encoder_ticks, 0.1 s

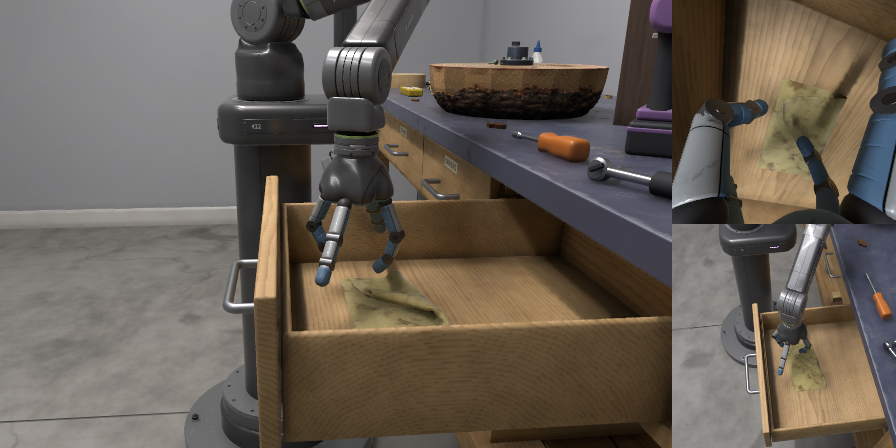R joints -56 72 -59 96 -107 -59 88, 517 120 665, 0 0 -100, 46 89 0, 54, tips 0 -36 147, 114 0 129, 0 34 146, -115 0 129. Camera 1273 22 953, -95 9 -30, 9 100 0
1407,2871,1375,3135,828,1379,3049,54,0,-36,147,114,0,129,0,34,146,-115,0,129

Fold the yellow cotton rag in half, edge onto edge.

1417,2866,1379,3102,804,1372,2959,87,0,-53,147,115,0,129,0,53,146,-115,0,129
